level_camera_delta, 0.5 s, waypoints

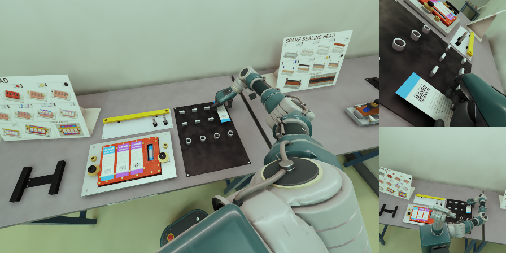R 173 645 542, -2 100 -1, -97 -2 -22, 26, tips 16 19 106, 16 76 107, 6 44 68, -10 40 61, -22 40 55. Base. Head -30 56. Camera 1542, 0 83 55, 100 0 0

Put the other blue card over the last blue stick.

R500494500500500500496t500502500i500497499m500500498r500501499l500501499 B500500500 E501499
